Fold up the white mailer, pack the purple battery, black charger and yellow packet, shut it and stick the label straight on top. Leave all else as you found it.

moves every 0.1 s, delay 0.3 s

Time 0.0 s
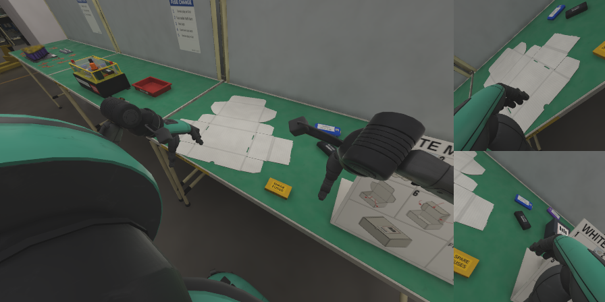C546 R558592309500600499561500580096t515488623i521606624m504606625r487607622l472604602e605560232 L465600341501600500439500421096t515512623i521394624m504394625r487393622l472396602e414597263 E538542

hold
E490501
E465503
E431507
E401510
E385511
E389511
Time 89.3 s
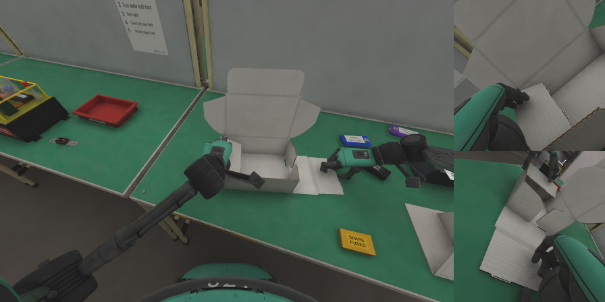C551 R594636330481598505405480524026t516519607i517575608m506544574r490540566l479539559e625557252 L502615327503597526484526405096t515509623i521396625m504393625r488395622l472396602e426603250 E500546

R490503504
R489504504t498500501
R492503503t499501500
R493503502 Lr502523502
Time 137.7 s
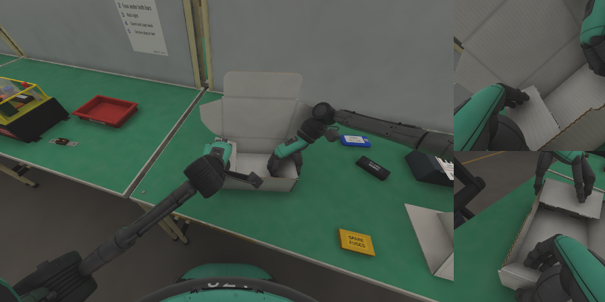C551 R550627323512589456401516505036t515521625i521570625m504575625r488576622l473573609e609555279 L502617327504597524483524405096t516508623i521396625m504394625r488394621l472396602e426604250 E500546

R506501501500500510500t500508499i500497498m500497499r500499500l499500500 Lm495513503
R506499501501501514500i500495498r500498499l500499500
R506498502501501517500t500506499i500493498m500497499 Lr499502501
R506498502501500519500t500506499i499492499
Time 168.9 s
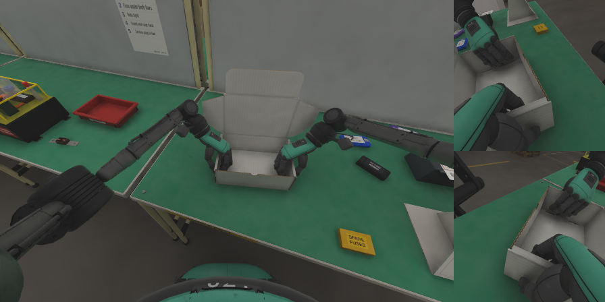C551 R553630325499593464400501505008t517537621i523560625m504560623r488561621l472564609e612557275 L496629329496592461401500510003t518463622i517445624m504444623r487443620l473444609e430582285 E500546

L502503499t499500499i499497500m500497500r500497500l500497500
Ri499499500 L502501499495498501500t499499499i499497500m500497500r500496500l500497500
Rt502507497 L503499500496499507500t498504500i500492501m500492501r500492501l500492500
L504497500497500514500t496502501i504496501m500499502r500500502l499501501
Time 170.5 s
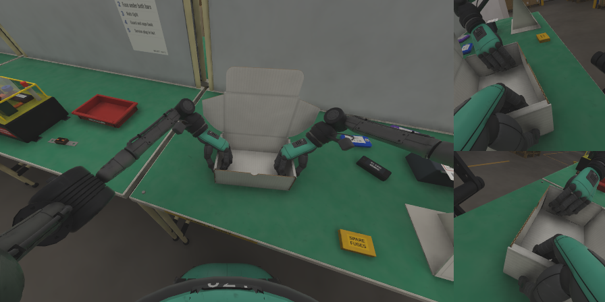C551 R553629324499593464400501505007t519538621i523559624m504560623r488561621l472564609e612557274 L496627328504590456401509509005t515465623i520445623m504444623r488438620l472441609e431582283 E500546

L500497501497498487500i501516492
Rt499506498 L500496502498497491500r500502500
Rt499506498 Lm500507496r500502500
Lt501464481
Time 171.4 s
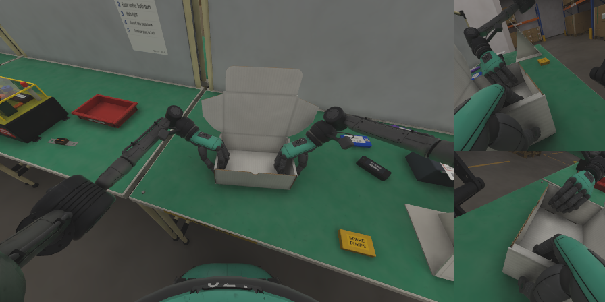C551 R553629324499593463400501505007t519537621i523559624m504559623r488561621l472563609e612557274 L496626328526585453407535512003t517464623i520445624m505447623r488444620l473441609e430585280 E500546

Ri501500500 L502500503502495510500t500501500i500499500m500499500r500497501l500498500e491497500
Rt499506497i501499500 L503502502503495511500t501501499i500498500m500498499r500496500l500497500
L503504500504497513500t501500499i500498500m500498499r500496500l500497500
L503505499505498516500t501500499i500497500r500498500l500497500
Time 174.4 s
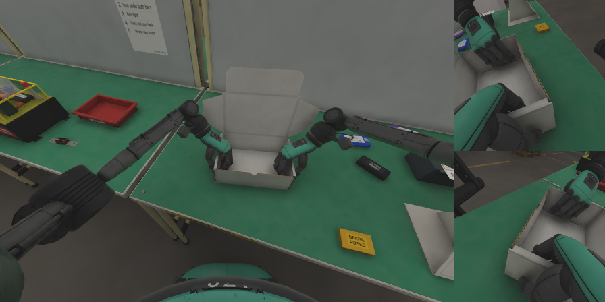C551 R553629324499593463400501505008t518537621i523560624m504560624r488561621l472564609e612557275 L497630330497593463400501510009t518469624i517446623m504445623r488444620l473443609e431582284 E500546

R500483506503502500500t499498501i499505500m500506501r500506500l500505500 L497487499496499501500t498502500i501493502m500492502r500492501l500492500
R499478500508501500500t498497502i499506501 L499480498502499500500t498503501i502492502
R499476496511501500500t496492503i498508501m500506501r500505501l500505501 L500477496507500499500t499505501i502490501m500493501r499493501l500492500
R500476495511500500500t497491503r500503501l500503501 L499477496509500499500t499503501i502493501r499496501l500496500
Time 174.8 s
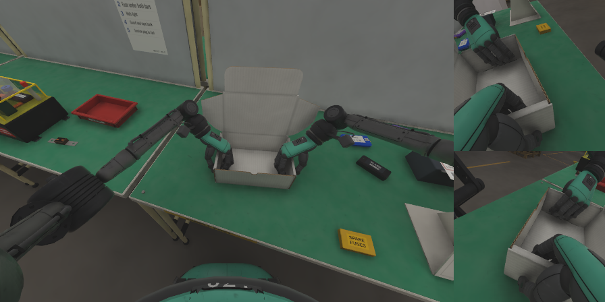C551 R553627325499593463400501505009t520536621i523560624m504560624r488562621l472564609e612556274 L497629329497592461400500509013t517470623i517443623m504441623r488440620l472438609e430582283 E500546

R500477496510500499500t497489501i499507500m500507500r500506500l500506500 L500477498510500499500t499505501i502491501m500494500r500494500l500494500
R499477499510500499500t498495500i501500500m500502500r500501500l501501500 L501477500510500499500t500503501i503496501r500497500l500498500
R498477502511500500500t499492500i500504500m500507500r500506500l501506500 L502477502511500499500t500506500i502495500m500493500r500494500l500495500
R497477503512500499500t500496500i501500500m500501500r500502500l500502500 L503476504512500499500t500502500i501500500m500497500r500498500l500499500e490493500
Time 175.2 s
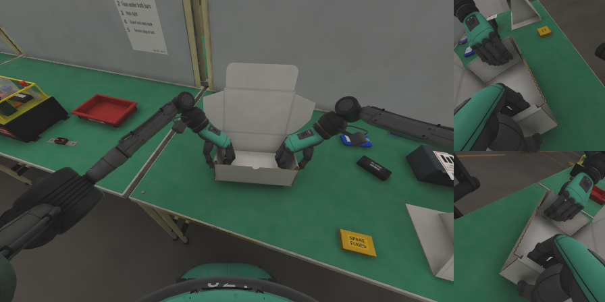C551 R553618325499597476400500506025t517530624i521570625m504569625r488569622l472571609e618552268 L497620329497595470400500508028t515474624i519432625m504431625r487432621l472429609e425581282 E500546

R496476503512500499500t500493500i500505500m500505500r500507500l500506500 L504476505512500499500t500506500i500496500m500495500r500494500l500494500e491492502
R496477503511500499500 L504478505511500499500t500504500m500498500
R498486502507500500500 L503487503506500499500
Rr500501500 L501495501502500499500
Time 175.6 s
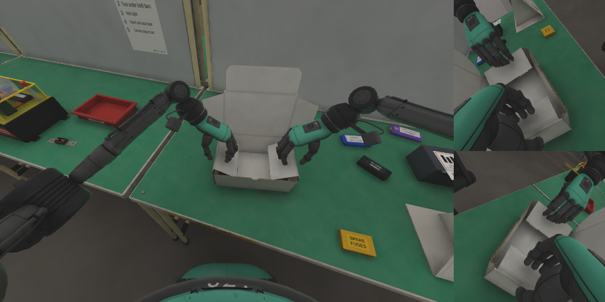C551 R552609326500600493400501506038t515521624i521574626m504575625r488574622l473576609e622547262 L497610330499599486400500508039t515480625i521426626m504425625r487426621l472425609e420579280 E500546

hold
L500500500
R500500500
hold
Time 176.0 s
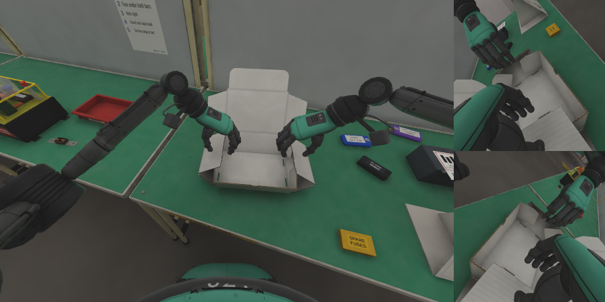C551 R551602327501600504400500507045t515517624i521577626m504578625r488578622l472579609e624545260 L499604332500600496400500508045t515483625i521423626m504423626r488422621l472420609e418578281 E500546

R500500499 L500500499
R500499498 L500500498
hold
hold
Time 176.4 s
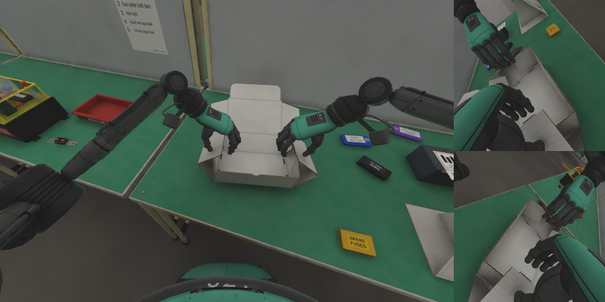C551 R551602327501600503400500507046t515517624i521577626m504578625r488578622l472579609e624545260 L499604332500600496400501508046t515483625i521423626m504423626r488422621l472420609e418578281 E500546

R500500500
hold
L501493498500497500500
L505478493501491500500
L511470491501485500500
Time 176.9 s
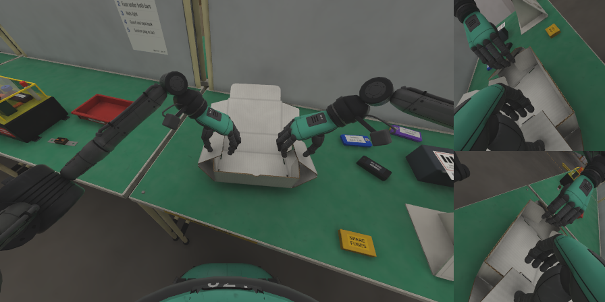C551 R551602327501600503400500507046t515517624i521577626m504578625r488578622l472579609e624545260 L499604331500600496400501508046t515483625i521423626m504423626r488422621l472420609e418578281 E500546

L517479493501481500500
L522491498501480500500
L525498500501481500500
L524501501502481501500
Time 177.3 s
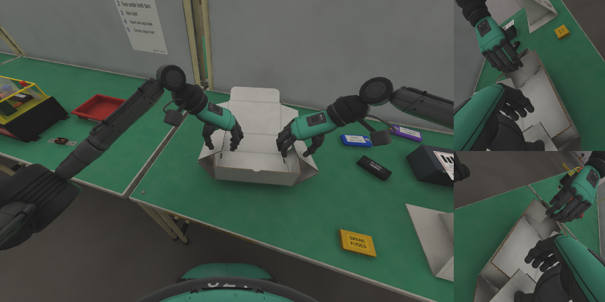C551 R551602327501600503400500507046t515517624i521577626m504578625r488578622l472579609e624545259 L501597329501600497400500496046t515483625i521423626m504423626r488422621l472420609e417577281 E500546

L522504501502481501500
L518510500501481500500
L513518499501481500500
L509524498501481500500
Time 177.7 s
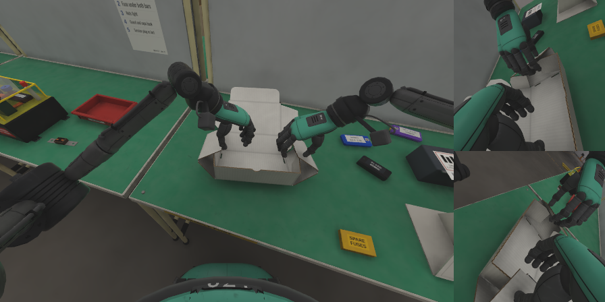C551 R551602327501600503400500507046t515517624i521577626m504578625r488578622l472579609e624545259 L510595329500600499405500468046t515483625i521423626m504423626r488422621l472420609e421578282 E500546

L505529498501480500500
L503532498500480500500
L503533498500481500500
L503534498501484500500
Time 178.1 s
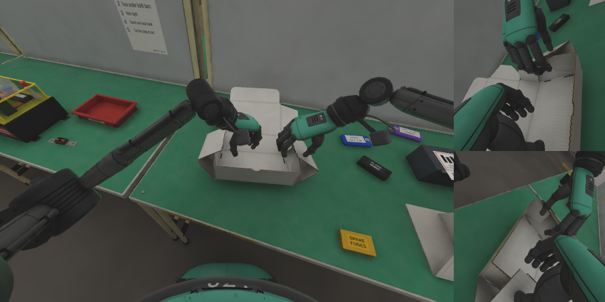C551 R551602327501600503400500507046t515517624i521577626m504578625r488578622l472579609e624545260 L517602329500600500418500443046t515483625i521423626m504423626r488422621l472420609e425582281 E500546

L501535499501491500500
L499536499
L499534500
L499530500t500502500i500498500m500498500r500498500l501498500
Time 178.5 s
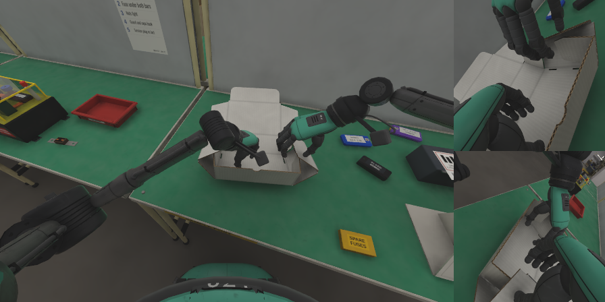C551 R551602327501600503400500507046t515517624i521577626m504578625r488578622l472579609e624545260 L518615328501600500437500423046t515483625i521423626m504423626r488422621l472420609e427589275 E500546

L497524500
L496518500
L496512499t500501500l500499500
Li499498500
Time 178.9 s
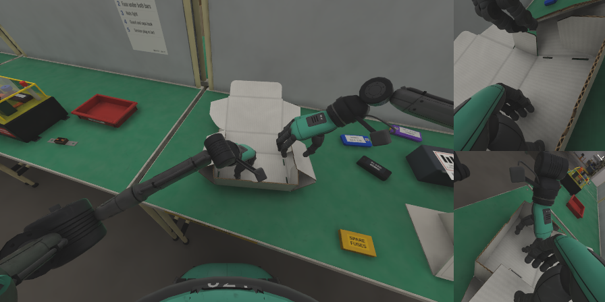C551 R551602327501600503400500507046t515517624i521577626m504578625r488578622l472579609e624545260 L518630328500600500439500421046t515484625i521423626m504422626r488422621l472420609e427593270 E500546

Lt500502500i499498500
Lm500499500
Rt500499500i500501500 Lt500503500i499497500
Rt500494501i499507501m500492497r500497499
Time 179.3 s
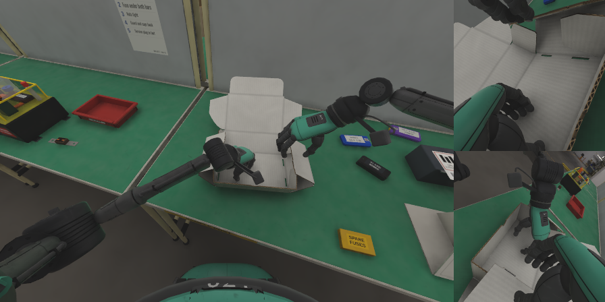C551 R551602327501600504400500507046t515517624i521577626m504578625r488578622l472579609e624545260 L518632329502600501438501421048t515484624i521422626m504421625r487420621l473418609e426593270 E500546

Rt500485501i497517501m501475482r501479490l502488498 Lt500503501
Rt500477500i495521500m502467462r502465470l506467485 Li499497500
Rt500477498i495521497m502475457r502467455l506462467 Lt500504501
Rm501490472r502483459l503474457
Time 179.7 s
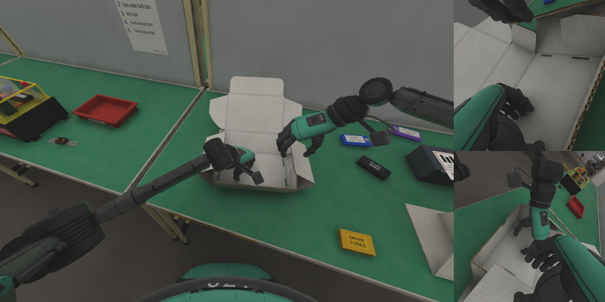C551 R551602327501600503400500507049t515514625i521581626m504573623r488576621l473579609e624545260 L518632329502600501438502421048t515484624i521421625m504421625r487420621l473418609e426593270 E500546

Rm500500486l501491466
Rm500500494l501499485 Lt500505501m501499501
Rr500500495l501500494
R500501504t500501500i500498500l501500497e499497503 Li500498501
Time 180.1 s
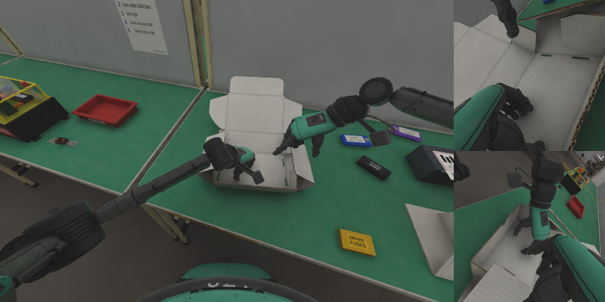C551 R551602327501600503400500507070t515489623i516605624m506543580r490540574l478539571e624545260 L518631329501600500438501421049t515484624i521421625m504421625r487420621l473418609e426593270 E500546

R502501511t500512503i500488503m500500497r500500496 L497512499
R504501518500501500500t500503501i500497501m500500499r500500499 Lt499505501m500498501
R504501521t500502501i500499501 Lt499506500
R504501521500501500500t500499500i499500500m500500501 Lm499498500
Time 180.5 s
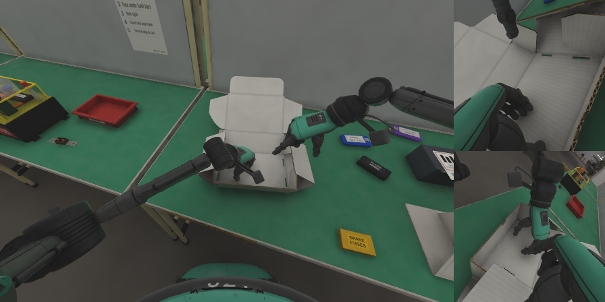C551 R551602328501600503400500506069t515489623i515604624m506543575r490540567l479539560e624545260 L518631329501600500438501421049t516485624i520420625m505421625r487420621l473418609e426593270 E500546

R505501520t500510502i500488502m500500499r500501499l500500499 Lt498506500
R505501520501501500500t500503500i500498500m500500501r500501500l500500499
R504501520i500503498l499500500 Lt498506501i501499500
R504501520500501500500t500498499i500508498m500500501l500500501
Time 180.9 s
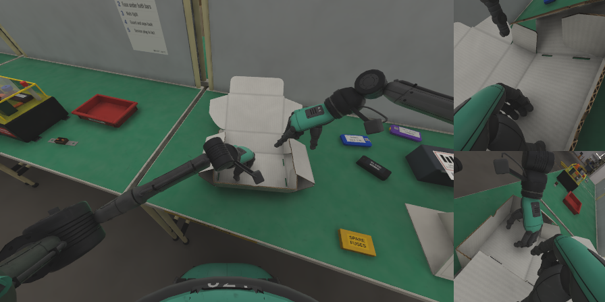C551 R553602336501600503400500508062t515493625i515598626m506543574r490540566l479539560e621545265 L518631329502600501439502421050t516485624i521420626m504421625r487420621l473418609e426593270 E500546

R504501520500501500500t500501499i500506498
R504502519501501500500t500503499i500500498l501500500
R503504516501501500500i500497498 Lt497507500
R502506513501501499500t500504500i500508498 Lm500500501
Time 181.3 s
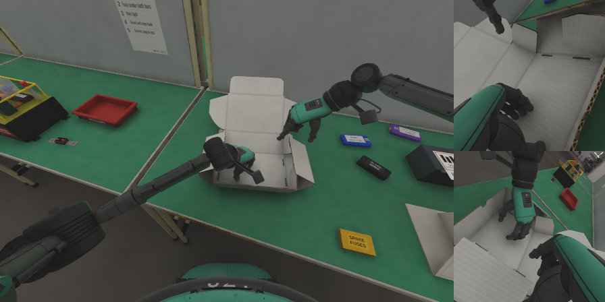C551 R555603344500600504400500509056t515497625i515593627m506543575r490541566l478539560e618547270 L518631329501600500439501421050t516485625i521420626m504420625r487420621l473418609e426593270 E500546

R503507511502501499500t500505498
R502507509t500507495
R502507509501501500500t500506493
R501507509501501500500t500504494e497499503 Li500499500
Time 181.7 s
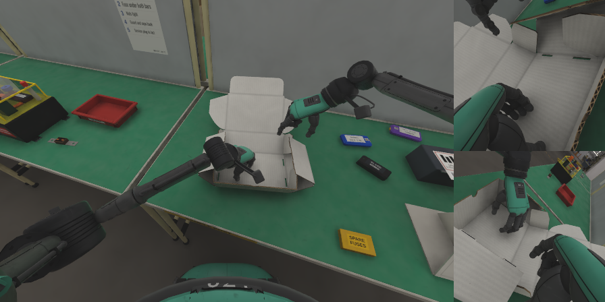C551 R556604350501600505401500510054t515501624i515597626m506543574r490541566l479539560e615548273 L518631329501600500439501421050t516485625i521421625m504420625r487420621l473418609e426593270 E500546

R501508508t500504492
R501508506501500500500t500508499i500490502m500500499r500500499l500500499 Lt496507500
R501510503t500500499i500499500m500501500r500499500l499500500 Lm500501500
R500510501t501505493i500496500l500501500 Lm500501500
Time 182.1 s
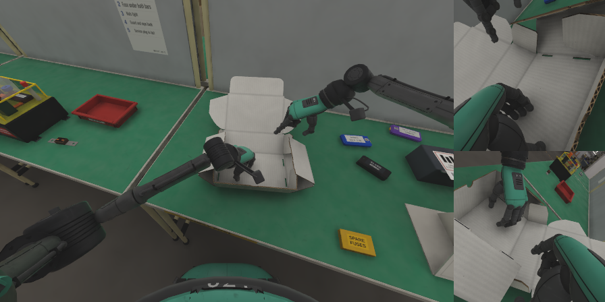C551 R557608353501600507401500512049t515509617i515602625m506543574r490541566l479539560e614549275 L518631329501600500439501421050t516486625i521421626m504420625r487420621l473418609e426593270 E500546

R500511501t501501492i500494498l500500501
R500511501t501503493i500489495
R499510501t500503497i500489490m500499500
R499510501i501489483
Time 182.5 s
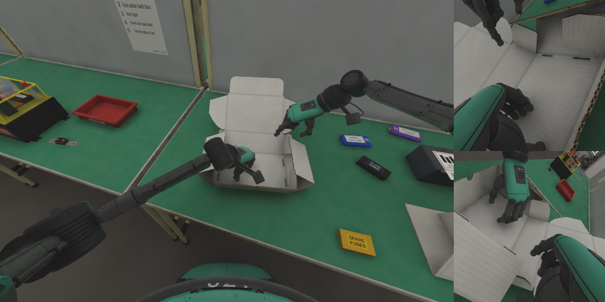C551 R557612354501600508401500512041t516514612i515597626m506544574r490540566l478539559e613550276 L518632329501600500439501421050t515486625i521421625m504421625r487420621l473418609e426593270 E500546

R500510501t500504499i501490487 Lt496506499
R500509501t500505499i501490492 Lm501500500
Rt500506499i499497502m500500499r500501499l500500499
Rt500499500i500499499m500501500r500501500
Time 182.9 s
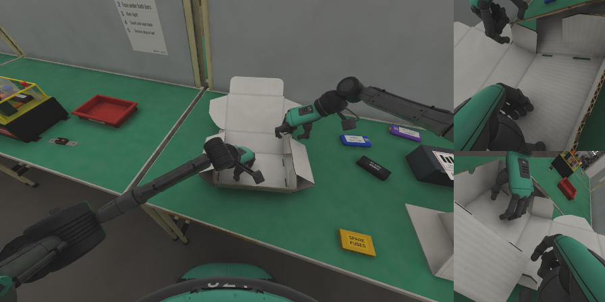C551 R557616354501600508401500512029t516518607i516580612m506543574r490540566l479539560e612552276 L518632329501600500439501421050t515486625i521421625m504421625r487420621l473418609e427593270 E500546

Rt501501500i501496499
Ri500500497 Lt500497501i500502500m500501500
Rt500502500i500497499 Lt502488500i499506500m500503500
Rt500504500i500495500m500499500 Lt503480498i499510499m500505499
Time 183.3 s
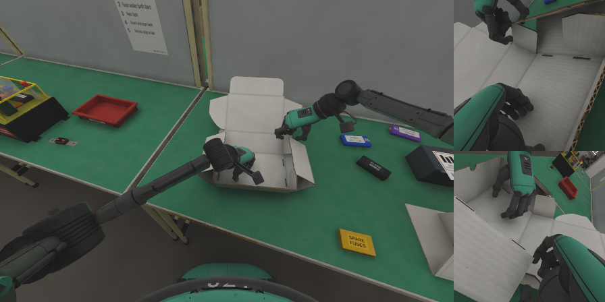C551 R557617355501600508401500512023t516521606i516575609m506544574r490540566l478539559e612553276 L518632329502600501439502421054t513489623i521420625m504420625r487420621l473418609e426593270 E500546

R500501501i501495500 Lt503476497i499512499m500506499
Ri500495500 Lt503480498i500511499
Rt500502500i500495500 Lt501493499i500507499m500500501
Rt500502500i500495500 Lt499517502i500498500m500495501
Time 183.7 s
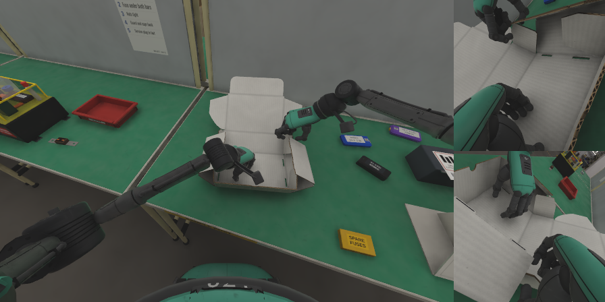C551 R557617355501600508401500512018t517524606i517570608m506544574r490541566l478539559e612553276 L518632329502600501439502421046t514483624i521421625m504423625r487420621l473418609e426593270 E500546

Rt500502500i500495500 Li500497501
Rt501503500i501495500 Lt499521503i500496501m500494501
Rt501503500i501495500 Lt499520502i500497501m500495501
Rt500503500i500495500 Lt499520502i500497501m500496501
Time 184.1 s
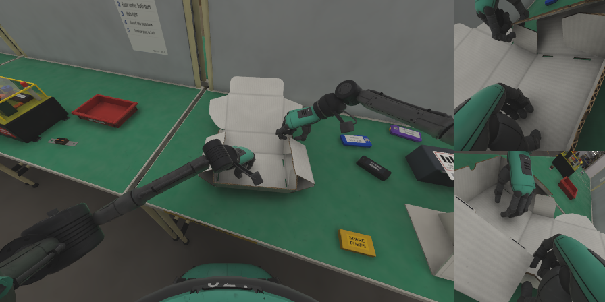C551 R557618354501600508401500512012t517527606i518564608m506543574r490541566l478539559e612553276 L518632329503600502439503421032t516471622i521423624m504425624r487420621l473418609e426593269 E500546

Rt500504500i500495500 Lt499520502
Ri501495500 Lt499519501
Rt500504500i501495500 Li500496501
Rt500504500i501495500 Lt499514500
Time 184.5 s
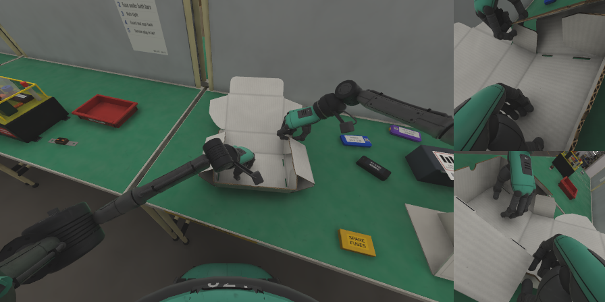C551 R557618354501600508401500512005t518531606i518559608m506543574r490541566l478539559e612553276 L518632329502600501439502421045t516481623i521422625m504420625r487420621l473418609e426593270 E500546

Rt500504500i500496500 Li500497500
Lt499506500m499499500
Rt500499499i500499499 Lt499503500m499500500
Rt501508495i502491494m500501498r500500498l501500499 Lt500499500
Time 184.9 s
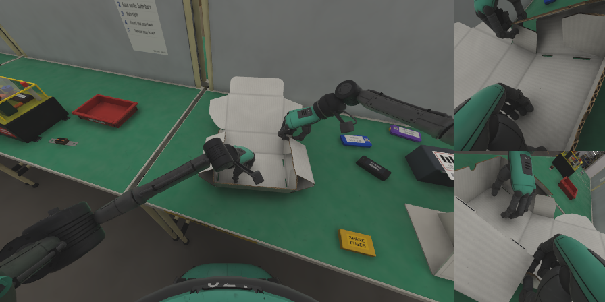C551 R557618355501600508401500512000t518535607i519553608m506543574r490541566l478539559e612553276 L518632329502600501439502421058t515493625i521421626m504419625r487420621l473418609e426593270 E500546

Rt502517489i504483487m500500497r500500497l501500497 Lt500497500
Rt503522485i505480483m500500497 Lt500495500m500501500
Rt503521486i505480484m500500497r500500497 Lt501493500
Rt503521486i505479483m500500497r500500497l501501498 Lt501491500m500502501
